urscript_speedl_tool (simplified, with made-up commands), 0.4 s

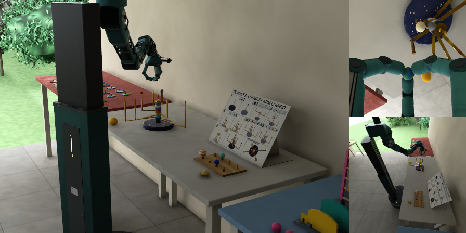R -120 518 2525, -1 100 0, -63 0 -78, 13, tips 0 -15 136, 13 8 136, -13 8 137. Base. Camera 769, 0 28 96, 100 0 0

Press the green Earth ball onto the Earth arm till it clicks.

speedl(in_tool([0.013, 0.023, 0.045, 0.01, 0.02, 0.06]), a=5)
rq_move(255)
set_thumb([0.000, 0.000, 0.000])
set_index([0.000, 0.000, 0.000])
set_middle([0.000, 0.000, 0.000])
set_base([0.002, 0.000, 0.001])
